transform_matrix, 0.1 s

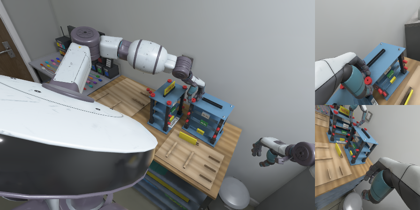R 732 -244 197, 1 0 -100, 67 74 1, 31, tips 22 32 153, 33 84 154, 9 83 154. L 761 189 272, -1 -1 -100, -99 17 1, 34, tips 21 -31 153, 33 -85 154, 9 -85 155. Base. Camera 68 -180 890, 54 51 -67, 72 -69 5
right matrix: -0.739 0.674 0.006 0.732 0.674 0.739 0.003 -0.244 -0.002 0.007 -1.000 0.197; gripper: 0.031; thumb: 0.022 0.032 0.153; index: 0.033 0.084 0.154; middle: 0.009 0.083 0.154
left matrix: -0.168 -0.986 -0.010 0.761 -0.986 0.168 -0.012 0.189 0.013 0.007 -1.000 0.272; gripper: 0.034; thumb: 0.021 -0.031 0.153; index: 0.033 -0.085 0.154; middle: 0.009 -0.085 0.155
base: 0.000 0.000 0.000

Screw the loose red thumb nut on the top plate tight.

right matrix: -0.739 0.674 0.006 0.732 0.674 0.739 0.004 -0.244 -0.002 0.007 -1.000 0.197; index: 0.033 0.083 0.154
left matrix: 0.188 -0.982 -0.002 0.762 -0.982 -0.188 -0.006 0.188 0.006 0.003 -1.000 0.271; index: 0.033 -0.084 0.154
